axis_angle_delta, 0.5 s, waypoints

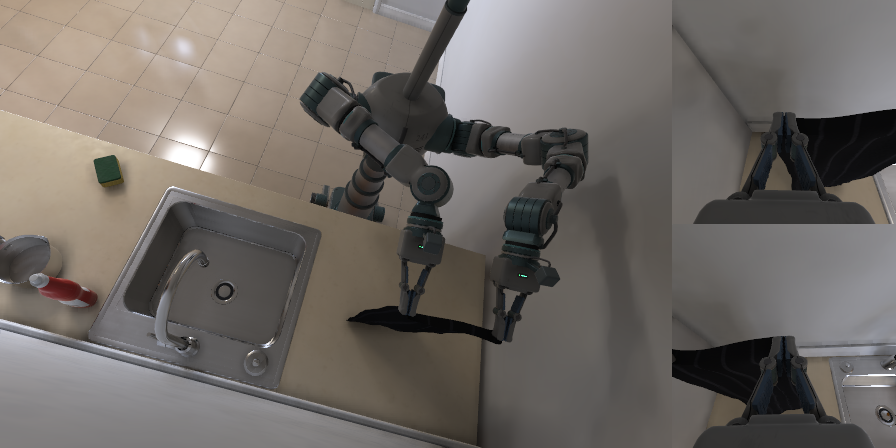R 680 -26 483, 90 0 -43, -5 -99 -10, 2. L 694 160 478, 90 -1 -44, -7 -99 -11, 2. Base. Camera 832 -240 1076, -43 9 -90, -14 98 17

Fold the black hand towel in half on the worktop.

right position: 0.7 0.1 2.5; rotation: -0.10 -0.97 -0.20 4.5; gripper: 0.0
left position: 0.8 0.3 2.6; rotation: -0.03 -0.99 -0.13 4.2; gripper: 0.0
